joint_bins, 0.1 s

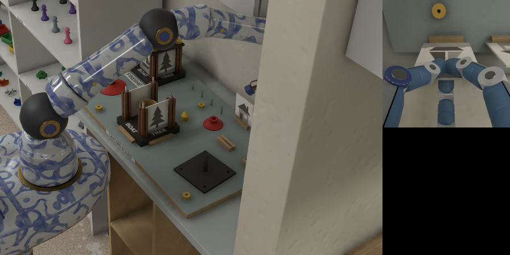R joints 11 51 -10 55 8 74 -79, 643 -166 128, 0 0 -100, 51 86 0, 0, tips 0 -7 146, 6 3 146, -9 5 146. Torso joints 550. Base. Camera -397 -1144 1173, 49 62 -62, 81 -58 5

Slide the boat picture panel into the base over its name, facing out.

128 117 128 144 127 122 126 16 128 128 128 128 128 128 128 128 128 128 128 128 128
